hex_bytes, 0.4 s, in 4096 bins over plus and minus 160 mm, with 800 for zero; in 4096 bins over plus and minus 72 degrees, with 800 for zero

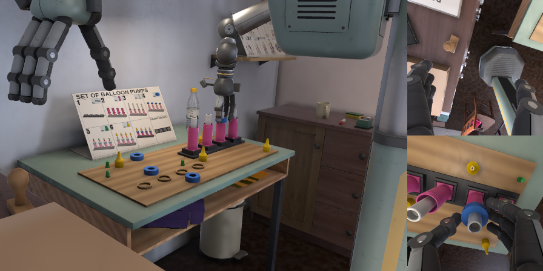R 81 280 1297, -1 100 0, 36 1 93, 40, tips 0 -30 145, 23 26 146, 0 27 147, -23 26 146. L -185 75 519, 0 100 0, 47 0 88, 126, tips 0 76 145, 23 -74 147, 0 -74 147, -23 -74 147. Base. Camera 398, 1 26 96, 100 -5 0

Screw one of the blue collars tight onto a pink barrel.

80A7F68087FA801A23D4A8008A17D480079D7E88007847E18007A07E8800800800800800800000800800800800800800800800800800800800800800800
